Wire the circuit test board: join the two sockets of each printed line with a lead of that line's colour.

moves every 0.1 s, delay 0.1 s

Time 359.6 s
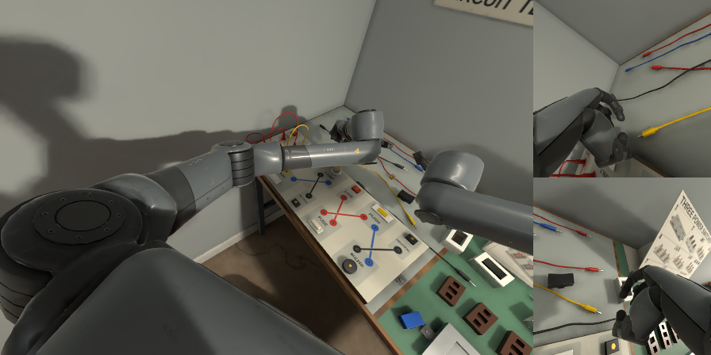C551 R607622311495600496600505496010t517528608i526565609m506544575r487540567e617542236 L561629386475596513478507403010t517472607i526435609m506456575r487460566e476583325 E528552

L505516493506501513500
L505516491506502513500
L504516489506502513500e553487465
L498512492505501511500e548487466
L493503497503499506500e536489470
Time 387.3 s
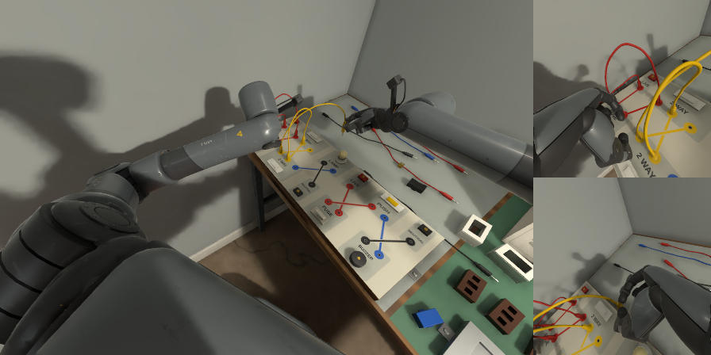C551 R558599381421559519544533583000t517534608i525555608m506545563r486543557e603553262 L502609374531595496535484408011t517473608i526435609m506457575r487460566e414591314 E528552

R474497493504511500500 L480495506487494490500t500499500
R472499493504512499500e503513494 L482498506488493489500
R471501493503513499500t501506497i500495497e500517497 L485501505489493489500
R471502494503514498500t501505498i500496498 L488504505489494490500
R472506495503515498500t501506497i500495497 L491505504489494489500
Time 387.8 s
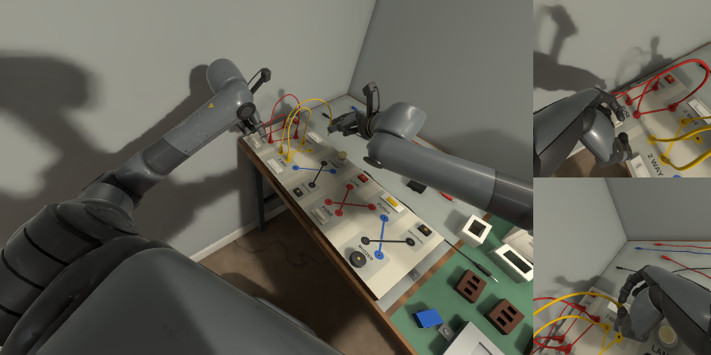C551 R545597378428558539561527574000t517534608i525555608m506545563r486543557e604557260 L493606376551584480540456419010t517472608i526435609m506457575r487460567e411593310 E528552

R475510496502515497500t501507497 L494506503489493489500
R480515497502516496500t501508496i499493496 L495507502489493489500
R484518498502516496500t501507497i499494497e485525505 L497507501490494489500
R490518498502514496500t502508496i500493496e486529500 L498505500493496491500
R494516498501510497500t502507497i500494497e490526496 L498503499495497494500
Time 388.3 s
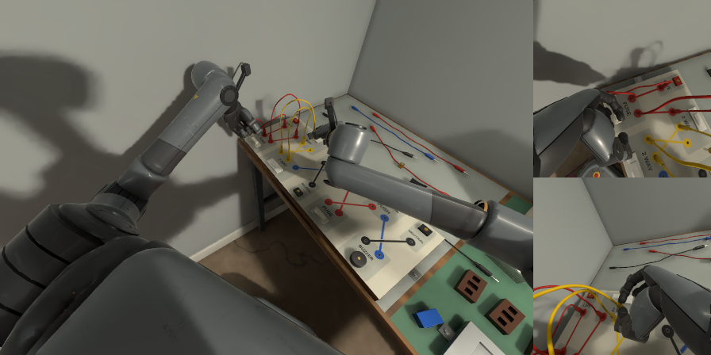C551 R535603377446559560582520554000t516534608i525555609m506545563r486543557e594570266 L491608378570566472537433436009t517472608i526435609m506457575r487460567e413599306 E528552

R497511499500506498500t502506497i500495497e497515495
Rt501505497i500496497e504505494
hold
Rt501505498
hold
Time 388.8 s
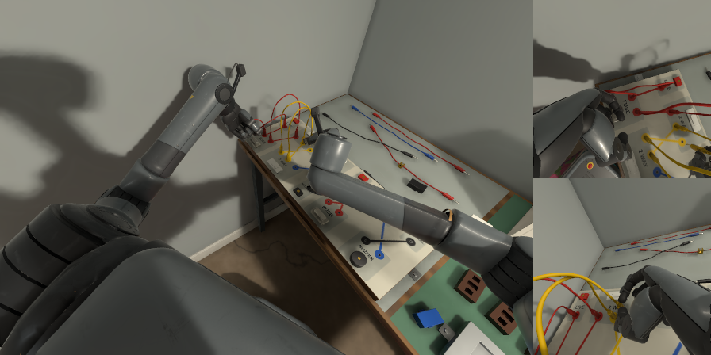C551 R534607377454560565587517546000t517534608i525555608m506545563r486543557e589578267 L491608377574561471535428440009t517472608i526435609m506457575r487460567e414600306 E528552

hold
R499501500
R499502500
hold
hold
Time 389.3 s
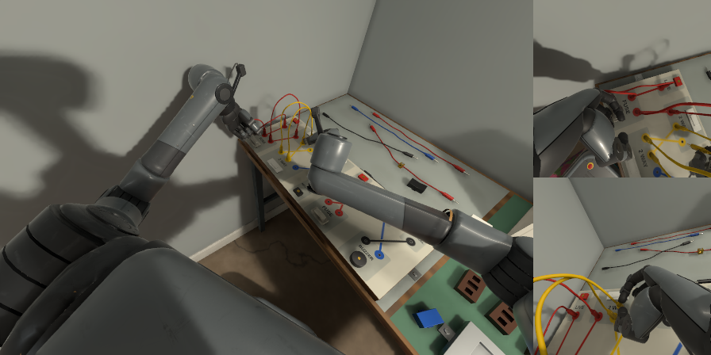C551 R534608377454560565587517546000t517534608i525555608m506545563r486543557e589578267 L491608377574561471535429440009t517472608i526435609m506457575r487460567e414600306 E528552

hold
R497503500501500499500t501506497i499495497
R496506500502500498500e503509492
R497508499t502507497i500494497e502513490
R499509499e503511490
R501508500e506506491
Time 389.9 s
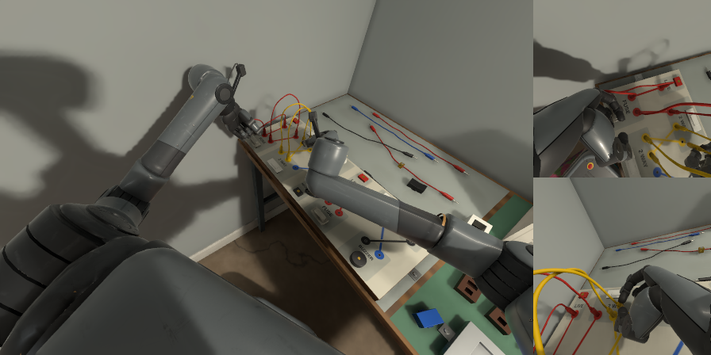C551 R533610377455560566588515546000t517534608i525555608m506545563r486543557e588581266 L491608377574561471535429440009t517472608i526435609m506457575r487460567e414600306 E528552

R501506499e507503492
R500505498500500499500
R500503498498500498500
R500502498494500496500
R499500498491500493500
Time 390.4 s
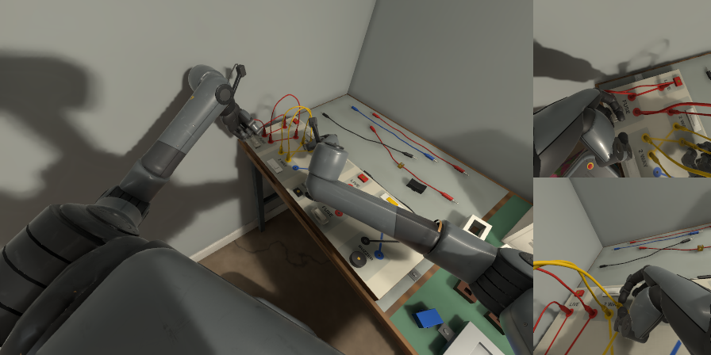C551 R534613376456561566588514546000t517534608i525555608m506545563r486543557e588583265 L491608377574561471535429440009t517472608i526435609m506457575r487460567e414600305 E528552

R499500499489500491500
R499501499489500491500
R499501499493500495500
R499501500497500498500
Rt501508496
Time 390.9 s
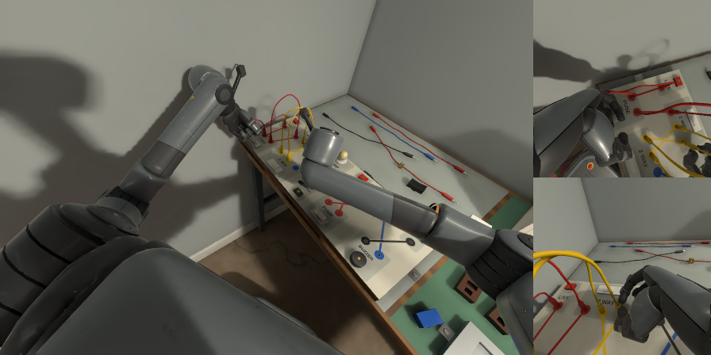C551 R535613375465576555589510544000t517534608i525554608m506545563r486543557e585578270 L491608377574561471535429440009t517472608i526435609m506457575r487460567e414600305 E528552

hold
Rt501507497
R498502500t501510496i499492496m500500501
R498504500502500501500t502513494i499489494
R499505499503500502500t502514493i499489493
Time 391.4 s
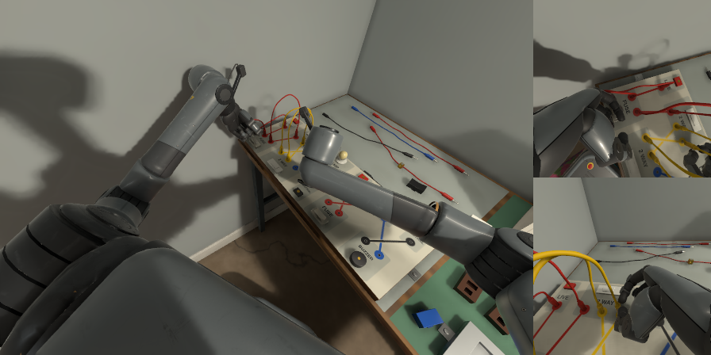C551 R535613375465577554589510544000t517534608i525554609m506545563r486543557e585578270 L491608377574561471535429440009t517472608i526435609m506457575r487460567e414600306 E528552

R499507499t503514492i499488492
R498505500t503511495i499489494e509500494
R498503500t502508497i499492496e509498495
Rm500500499
Rt503509496i500492495
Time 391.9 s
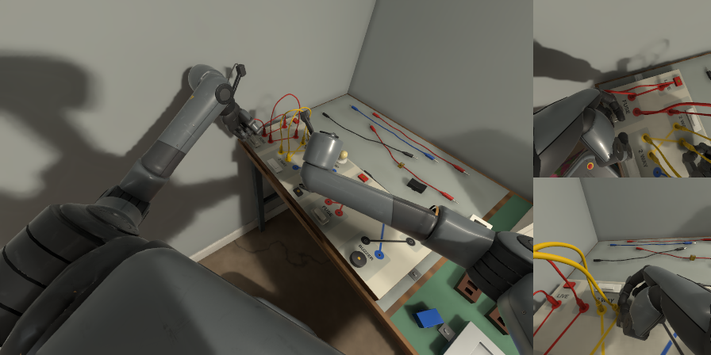C551 R535615375464575556589510544000t516541606i524549607m506545564r486543557e586579269 L491608377574561471535429440009t517472608i526435609m506457575r487460567e414600306 E528552

R499501500i499491495
hold
hold
Rt503512494i499490493
Rt503510495i499491494
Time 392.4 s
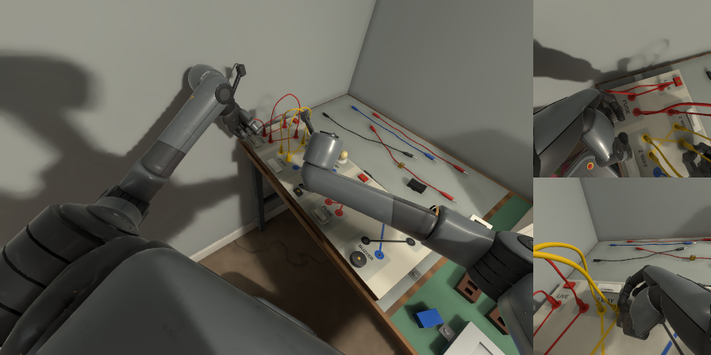C551 R535615375464575556589510544000t516541606i524549608m506545563r486543557e586579269 L491608377574561471535429440009t517472608i526435609m506457575r487460567e414600306 E528552

Rt504513493i499489492
Rt504512494
Rt503510495i499491494
Rt503509496i499492495
Rm500500501
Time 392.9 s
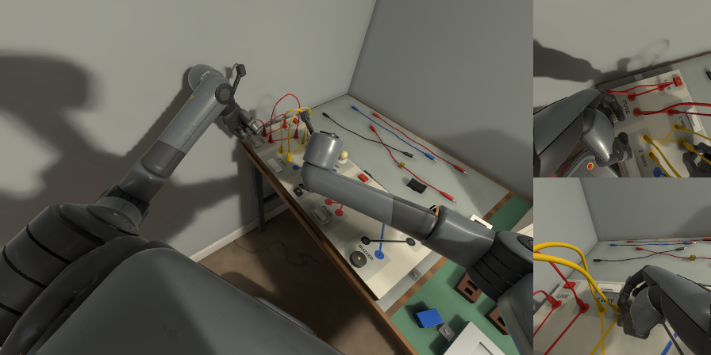C551 R535615375464575556589510544000t515542606i524549608m506545563r486543557e586579269 L491608377574561471535429440009t517472608i526435609m506457575r487460567e414600306 E528552

hold
Rt503508496i499493495r500500501
Rt503507497i499493496m500500501
R499500500t503504498i500497497m500499503r500499502
R499499500t502496500i500505500m500499507r500499505
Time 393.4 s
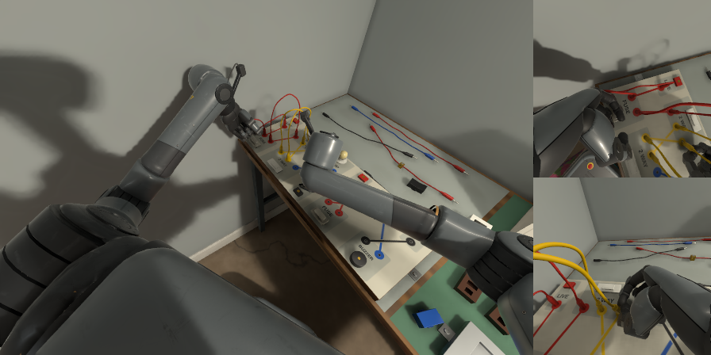C551 R535615375464575556589510544000t515542606i524549608m506545564r486543557e586579269 L491608377574561471535429440009t517472608i526435609m506457575r487460567e414600306 E528552

R498499500499500499500t502490502i501511501m500499509r500498508
R498499500497500498500t501490502i501511501m500500507r500498507
R498497501493500495500t500493501
R497495501489500492500
R496495501487500491500t500499499m500500501r500500501
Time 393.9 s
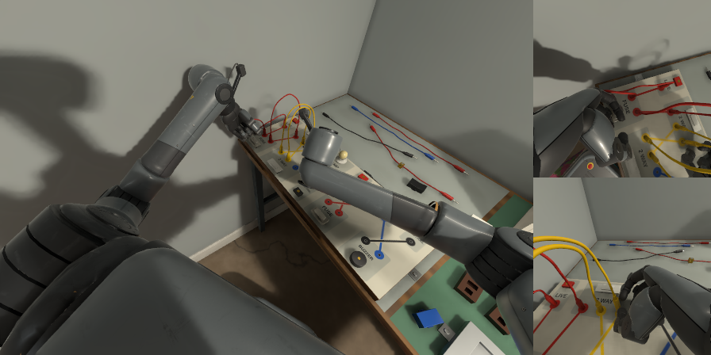C551 R535614375467579552590509543004t517532608i525561609m506544574r487540566e584577271 L491608377574561471535429440009t517472608i526435609m506457575r487460567e414600306 E528552

R497495502487500490500
R497495502487500490500e491481512
R497495502487500491500
R497495502487500491500
R496496501487500491500
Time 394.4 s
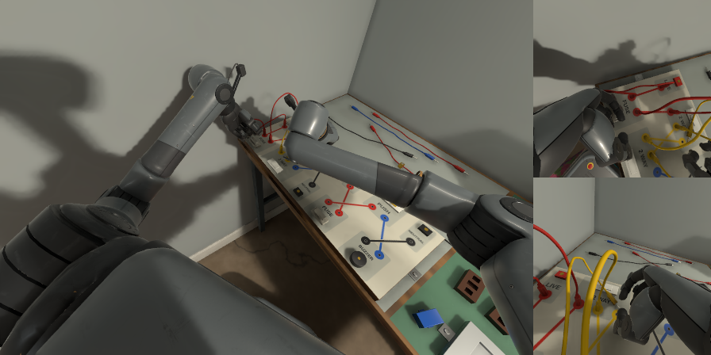C551 R535611375482593531591503542005t517531607i525562609m506544575r487540567e575567279 L491608377574561471536429440009t517472608i526435609m506457575r487460567e414600306 E528552

R497497501492500494500
hold
hold
hold
R500503501501507500500
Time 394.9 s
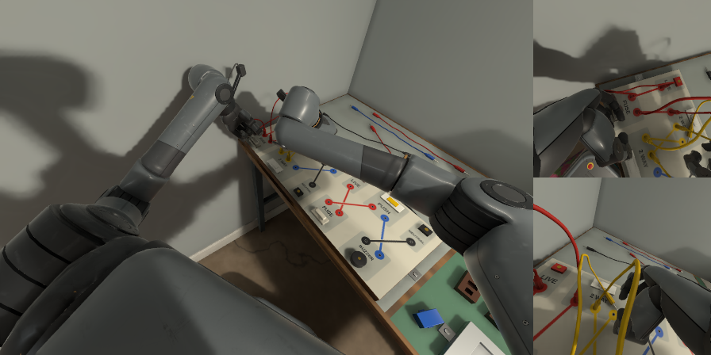C551 R535610375491598519591500542005t517531607i525562609m506544575r487540567e568564283 L491608377574561471535429440009t517472608i526435609m506457575r487460567e414600306 E528552

R501505503502514501500
R501505504503516501500
R501505505503516501500
R503508506505516502500
R503512507506516502500
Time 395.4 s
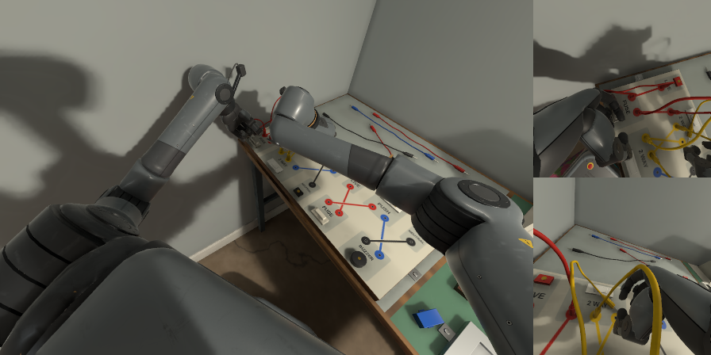C551 R536611377494597525598501520005t517531607i525562609m506544575r487540567e562565284 L491608377574561471535429440009t517472608i526435609m506457575r487460567e414600306 E528552

R502514505505516501500e491504500
R499513503505515501500e492500501
R498512501503510500500e497498501
R498510500501504500500e503498501
R499507500500501500500e507499500
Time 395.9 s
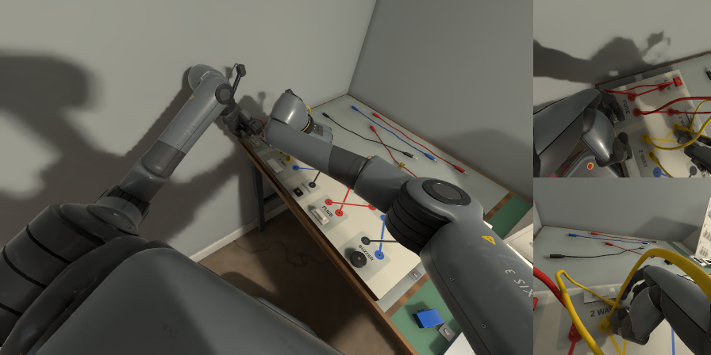C551 R538618380499594534600504494005t517531607i525562609m506544575r487540567e553566285 L491608377574561471535429440009t517472608i526435609m506457575r487460567e414600306 E528552

R499505500e509498500
hold
R499502501
hold
R498501500
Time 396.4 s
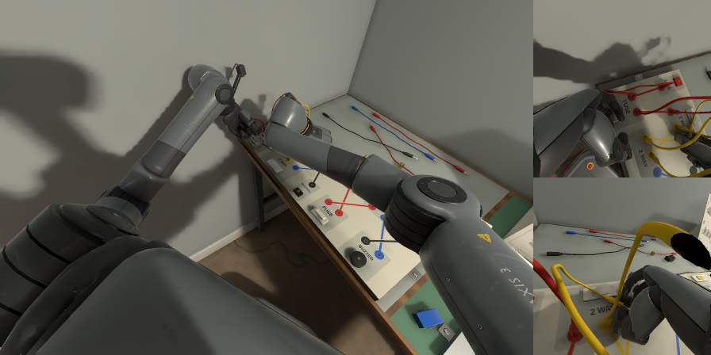C551 R538620380499594534600504493005t517531607i525562609m506544575r487540567e552566286 L491608377574561471535429440009t517472608i526435609m506457575r487460567e414600306 E528552

Rt500503500i500497500
R498502501t500505500i499495500
R499503503e506497500
Ri499495500
Rt501500500i500497498
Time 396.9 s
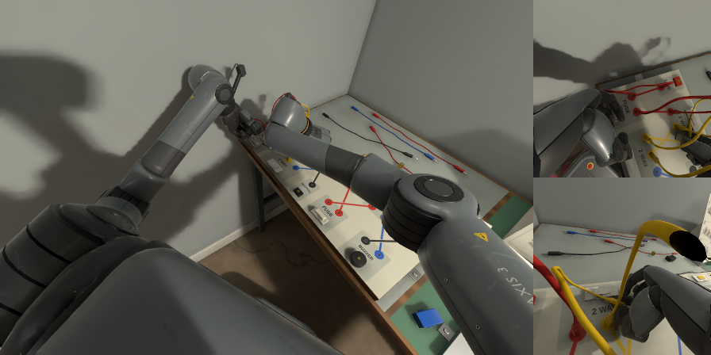C551 R538621381499594534600504493000t517535607i525558609m506544575r487540567e551565286 L491608378574561471535429440009t517472608i526435609m506457575r487460567e414600306 E528552

Rt501505497i499493495m500500497r500500497
Rt502510495i499490493
Rt502511495i499490494m500500497r500500497
Rt502512495i499489494m500500497r500500497
Rm500500497r500500497
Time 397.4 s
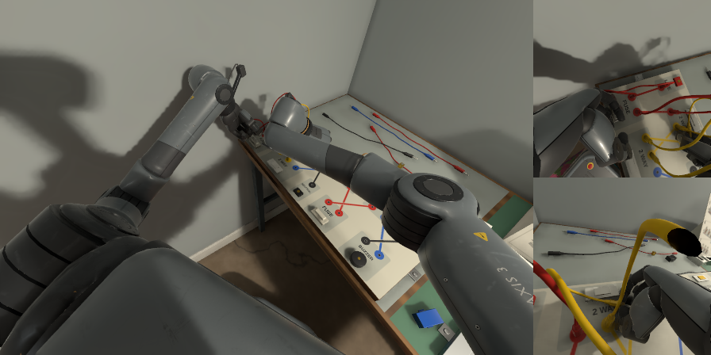C551 R538621381499594534600504493000t516536606i525555608m506544572r487540563e551565286 L491608377574561471535429440009t517472608i526435609m506457575r487460567e414600305 E528552

Rt503512495m500500497r500500497
Rm500500497r500500497
hold
Rt503511495m500500497r500501498
R500498501
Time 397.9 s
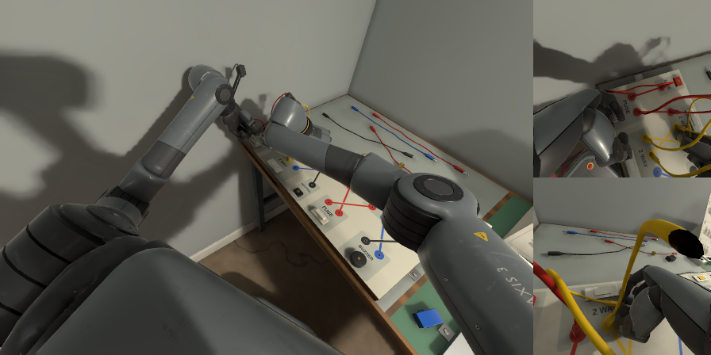C551 R538621381499594534600504493000t516536606i525555608m506544567r487540559e551565286 L491608377574561471535429440009t517472608i526435609m506457575r487460567e414600306 E528552

R501494502t503510496i499490494m500500497r500501498e513494500
R502489503500495500500t503508497i499492496m500501498r500501498e522490501
R503488502500490500500t503504499i500495498m500501498
R506489503501487500500t503503499i500497498r500501499
R508493505501484500500
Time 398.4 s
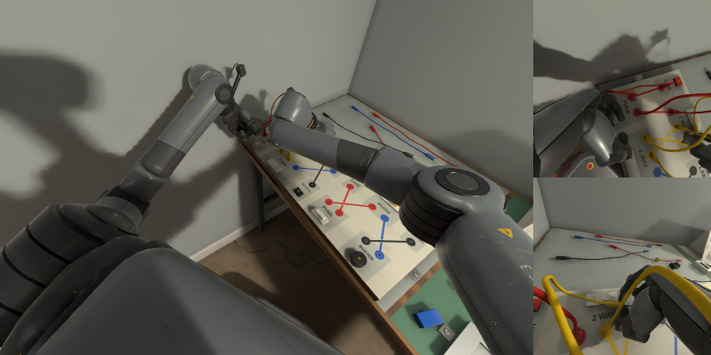C551 R539616382496594534600504503000t516536607i525555609m506545563r487542556e556561286 L491608377574561471535429440009t517472608i526435609m506457575r487460567e414600306 E528552

R508496505501482501500
R508498504501482501500
R508499503501483501500
R508499503501483501500e533496488
R508499504501482501500
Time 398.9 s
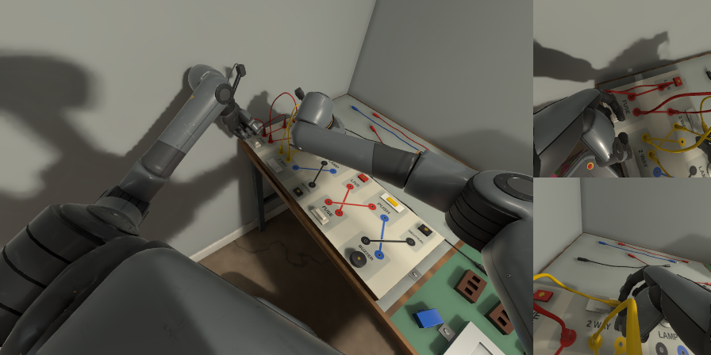C551 R544614384484593532594504535000t517536607i525556609m506545563r486543556e571560283 L491608377574561471535429440009t517472608i526435609m506457575r487460567e414600306 E528552

R509500505500482501500
R508501504500483501500
R508501504501483501500
R508502504501483501500
R509502504501483501500i500496498
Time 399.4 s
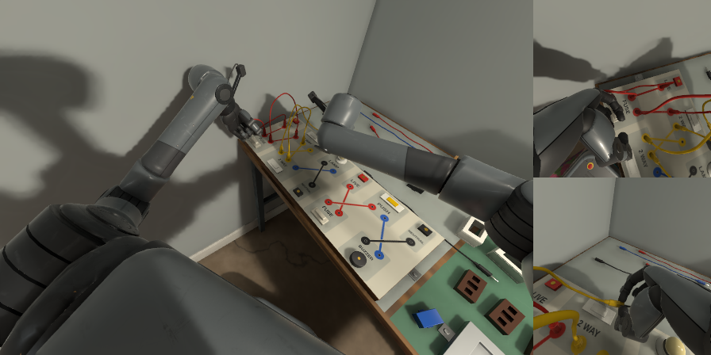C551 R549613386473593526577505564000t517536607i525556609m506545563r486543556e582559278 L491608377574561471535429440009t517472608i526435609m506457575r487460567e414600305 E528552

R508503504500482501500e516498490
R508504503500482501500e514497491
R508504504500483501500
R508505503500483501500
R507505503500483502500
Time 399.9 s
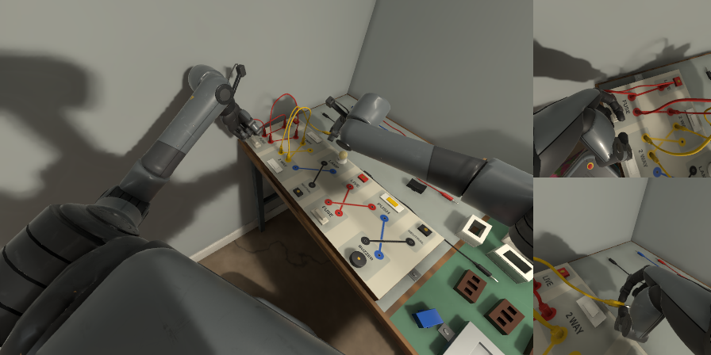C551 R554615388464592516551505586000t517536607i525556609m506545563r486543556e588558275 L491608377574561471535429440009t517472608i526435609m506457575r487460567e414600305 E528552

R507506503500483502500
R506507503500482501500t502505498i500495498
R506507502500482501500t502506497i500494497
R506507502500483501500t502507497
R506507501500483501500t502508496i500493496
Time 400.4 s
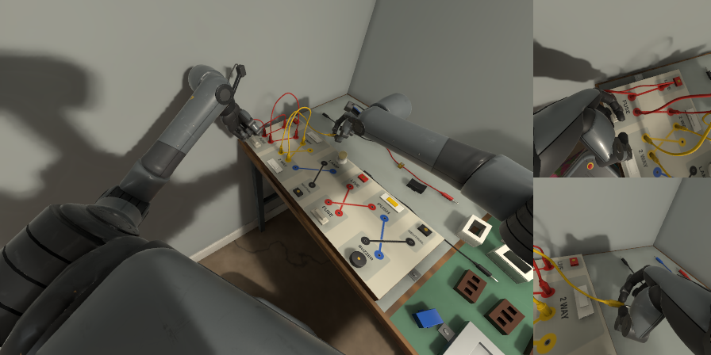C551 R559618391459591503521506598000t517536607i525556609m506545563r486543556e586559276 L491608377574561471536429440009t517472608i526435609m506457575r487460567e414600305 E528552

R505506500500484500500t502509495i499492495
R504500502501486500500t502510495i499491495e464508514
R500503497500490501500i499490495e465509513
R496509490498495501500
Rt503509496i499491495
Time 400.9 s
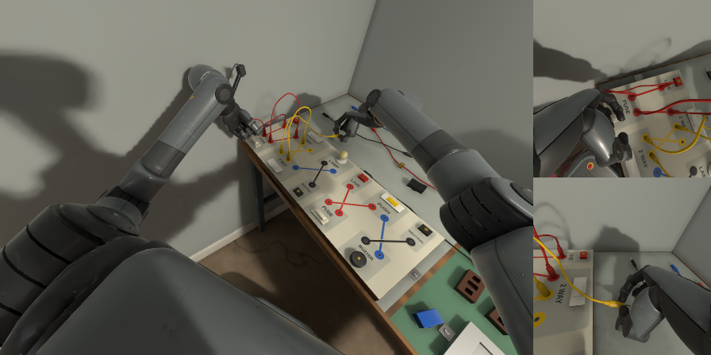C551 R561621392457590493497506600000t516536607i525555609m506545563r486543556e572563282 L491608377574561471535429440009t517472608i526435609m506457575r487460567e414600305 E528552

Rt503506497i500495497
Rt503504498i500496498
hold
R498499494500500499500
Rt502505498
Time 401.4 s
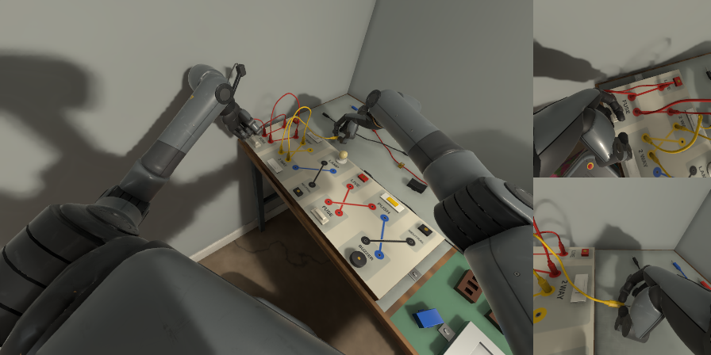C551 R561621392457590492496507600000t517536607i525555609m506545563r486543556e570563282 L491608377574561471535429440009t517472608i526435609m506457575r487460567e414600306 E528552

hold
hold
R497503493
R494507492499499500500e482497505
R464494500504493501500e461487513
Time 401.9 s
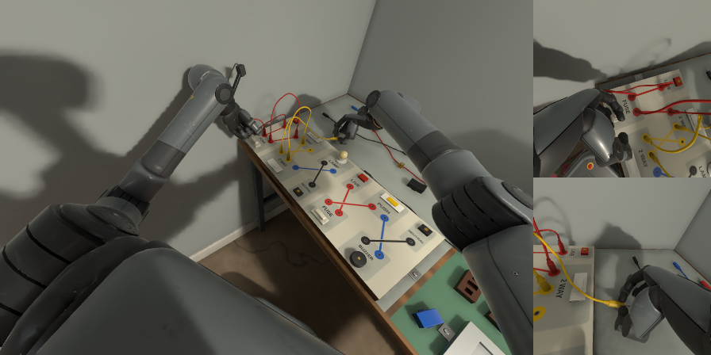C551 R562623392458590492496507600000t517535607i525555609m506545563r486543556e569563283 L491608377574561471535429440009t517472608i526435609m506457575r487460567e414600306 E528552

R496507492501501499500t502506498
R515511487498506498500t502507497i500494497
R512506490t502508496
Rt502509496i499492496
Rt502505498i500495498
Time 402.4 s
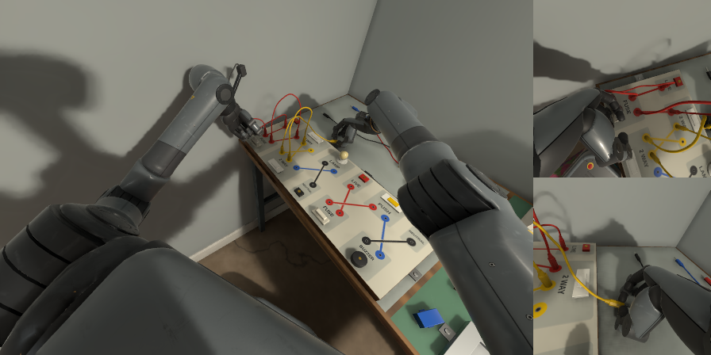C551 R562625391458590493497507600000t517536607i525556609m506545563r486543556e556559287 L492608378574561471535429440009t517472608i526435609m506457575r487460567e415600306 E528552

Ri500496498
hold
hold
hold
Rt501503499i500497499
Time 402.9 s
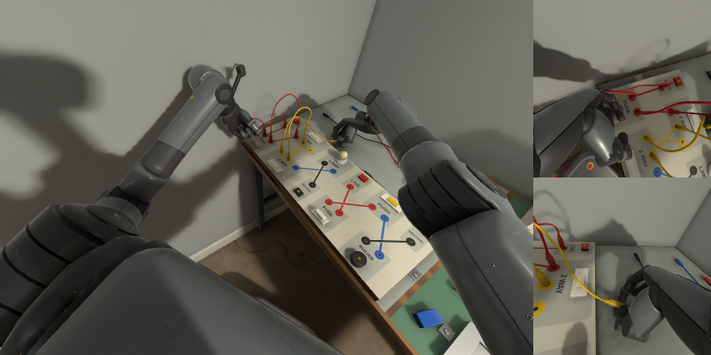C551 R562625391458590493497507600000t517536607i525556609m506545563r486543556e556559287 L491608377574561471535429440009t517472608i526435609m506457575r487460567e414600306 E528552

Rt500501500i500499500
Rt500499500i500501500
Rt500498500i500502500
Rt500498499i500502499
Rt500497500i500503500
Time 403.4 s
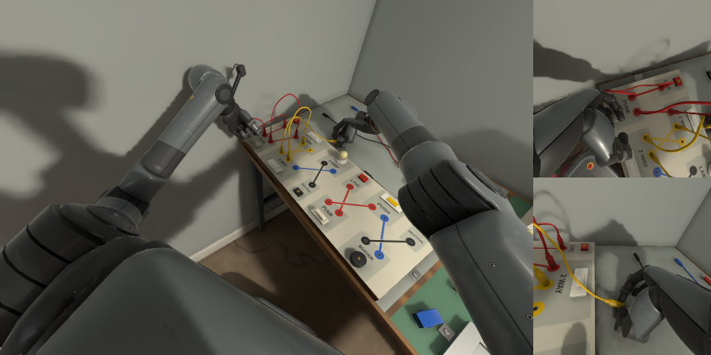C551 R562625391458590493497507600001t516534607i525558610m506545563r486543556e556559287 L491608377574561471535429440009t517472608i526435609m506457575r487460567e414600306 E528552

Rt501493500i501507499m500499504r500499503
Rt501495501i501506500m500500506r500498506
Rm500500506r500498508
Rm500500506
Rm500500505r500500504
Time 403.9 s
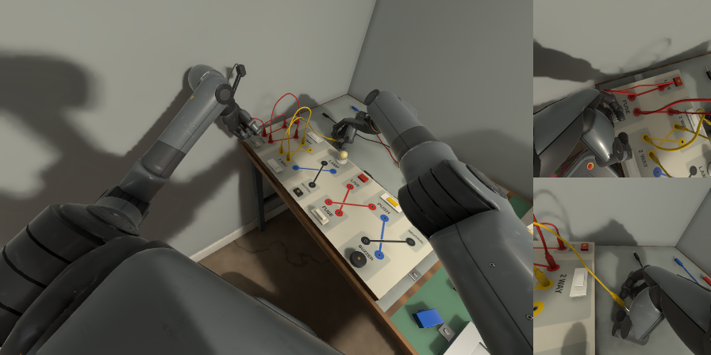C551 R561625391458590493497507600010t517528608i526564609m506544569r487540563e556559287 L491608377574561471535429440009t517472608i526435609m506457575r487460567e414600305 E528552

Rm500500504
R498497496500500499500r500500502
R547519485496508492500e560529478
R509492496502502491500m500500501e569529473
R476475498506495490500
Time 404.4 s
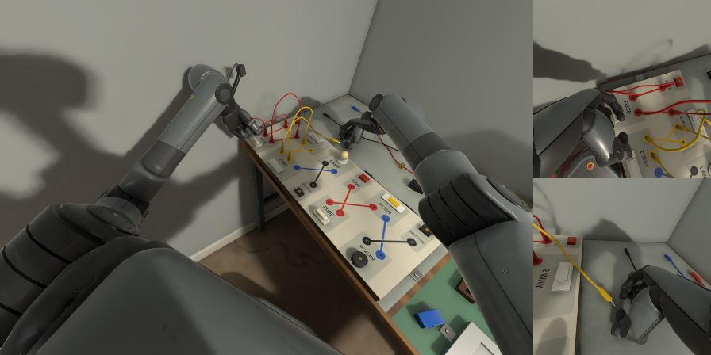C551 R572626391464593494503508600008t519529607i525563607m506544574r487540567e566563284 L492608378574561471535429440009t517472608i526435609m506457575r487460567e416600306 E528552

R479473501507496487500 L503502501
R497479499506500483500
R494481498505500486500 L495501499
R495490497502500492500
R498498498
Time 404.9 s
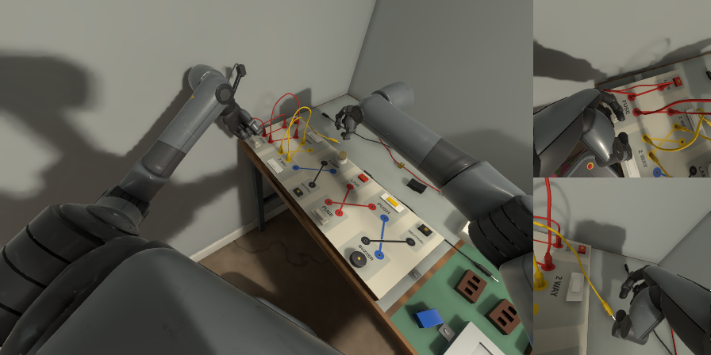C551 R563614392487599503498497600010t518528608i526565609m506544575r487540567e582566277 L491608377574561471535429440009t517472608i526435609m506457575r487460567e414600306 E528552

hold
hold
hold
R497502499501502494500
R496505501503504487500
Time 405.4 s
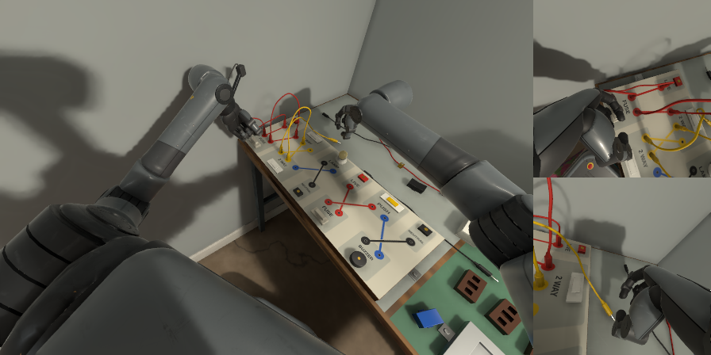C551 R563614392488599503499497600010t518528608i526565609m506544575r487540567e582565277 L491608377574561471535429440009t517472608i526435609m506457575r487460567e414600306 E528552

R495506501503505485500
R494506501503505485500
R495506501503505485500
R494506501503504485500
R495506501503504485500
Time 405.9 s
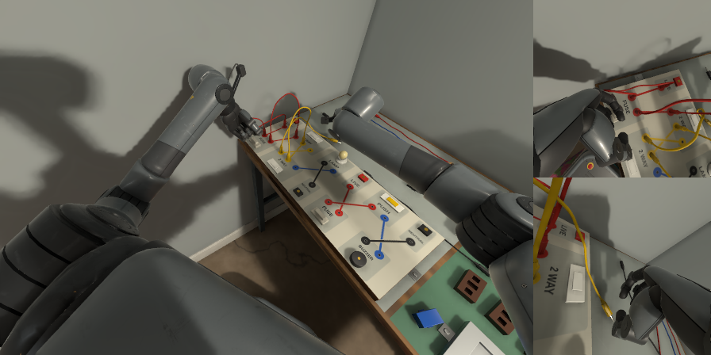C551 R562617393516598508506491599010t518528608i526565609m506544575r487540567e578566278 L491608377574561471535429440009t517472608i526435609m506457575r487460567e414600306 E528552

R495506501503505484500
R495505502503505484500
R494505502503504486500
R496504500502503492500
R498502499501501497500
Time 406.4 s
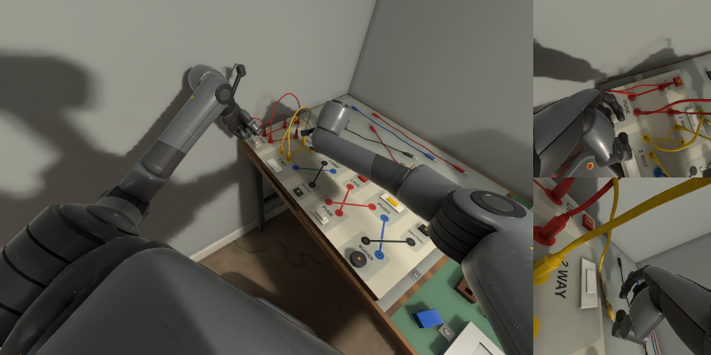C551 R561620395542590511511483598010t518528608i526565609m506544575r487540567e570568281 L491608377574561471535429440009t517472608i526435609m506457575r487460567e414600305 E528552

hold
hold
hold
hold
R498505498498499502500
R498510496497498504500
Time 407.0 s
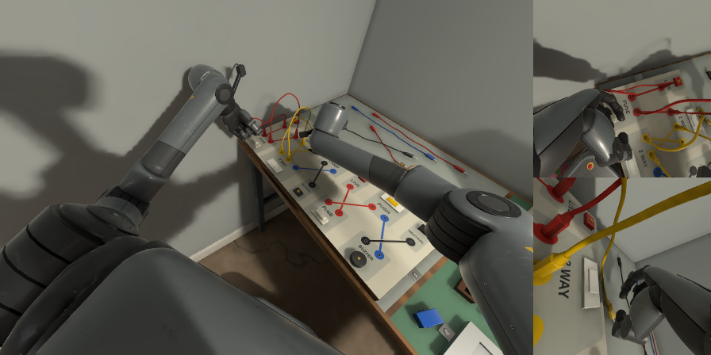C551 R561620395543589511511482598010t518528608i526565609m506544575r487540567e569568281 L491608377574561471535429440009t517472608i526435609m506457575r487460567e414600305 E528552

R498511496
R497510498
R496508499500500501500
R496507499
R498505499
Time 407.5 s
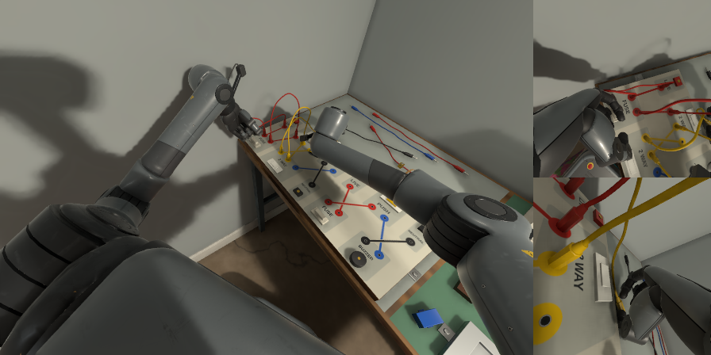C551 R560624393539591509510485598010t517528608i526565609m506544575r487540567e569570281 L491608377574561471535429440009t517472608i526435609m506457575r487460567e414600305 E528552

Rt501500500
hold
Rt501499500
Rt502499500
hold
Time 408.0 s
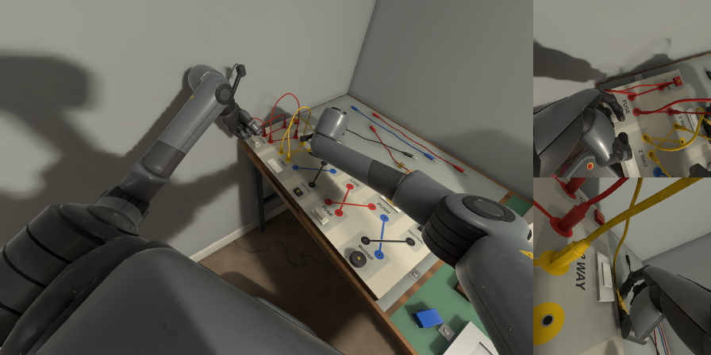C551 R560625394539592509510486599009t516529608i526565609m506544575r487540567e568571281 L491608377574561471535429440009t517472608i526435609m506457575r487460567e414600306 E528552

Rt502501500i500497500
Rt501504500i500495500
Ri500495499
Ri499495500
Ri499495500
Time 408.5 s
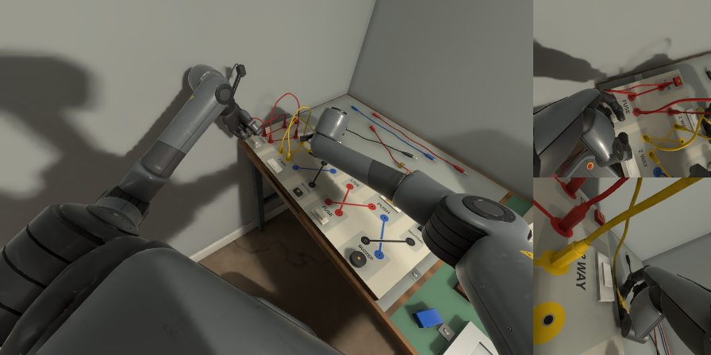C551 R560625394539592509510486599004t517532607i525560609m506544575r487540567e568571281 L491608377574561471535429440009t517472608i526435609m506457575r487460567e414600306 E528552

Rt501502500i500495500
Rt501501499i500497498m500500499r500500499
Rt502505497i500495496m500500497r500500497
Rt502509495i500492494
Ri500493496m500500497r500500497
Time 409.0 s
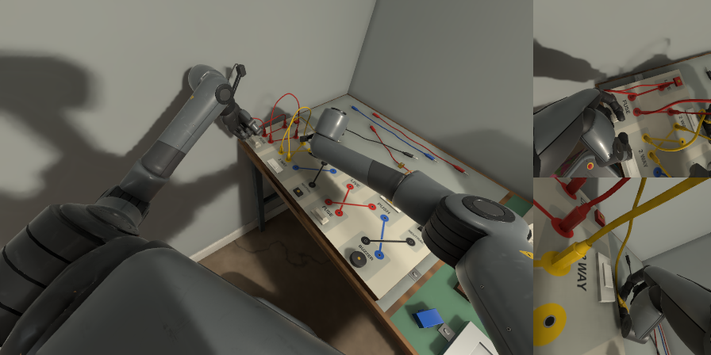C551 R560625394539592509510486598000t517533607i525556608m506544574r487540565e568571281 L491608377574561471535429440009t517472608i526435609m506457575r487460567e414600306 E528552

Rt502509497i499492497m500500497r500500497
Rt502505498i500495499m500500497r500500497
Rt502503500i500498500m500500497r500500497
Rt502503499m500500497r500500497
Rm500500497
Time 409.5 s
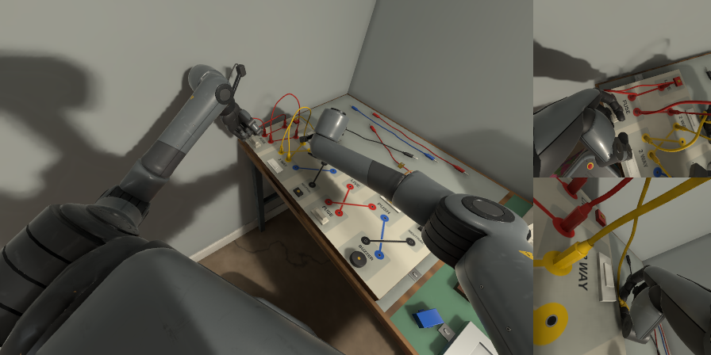C551 R559625393539592509510486598000t516534607i525555608m506544569r487540561e568571281 L491608377574561471535429440009t517472608i526435609m506457575r487460567e414600306 E528552

Rt502505498i500496498m500500497r500501498
Rt502503499i500497499m500500497
Rr500501499
Rt502504498m500501499r500501499
R499500499t502506498i499495498r500501499
R499493499502502503500t502507497i499494497r500501499
